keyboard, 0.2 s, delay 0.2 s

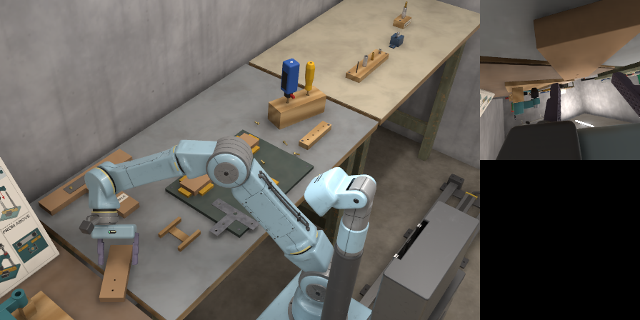R -326 1074 839, 1 70 -71, 100 0 1, 72. Base. Camera 1107, 1 66 75, 100 -1 0

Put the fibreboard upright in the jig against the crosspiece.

> d2 f8 s3
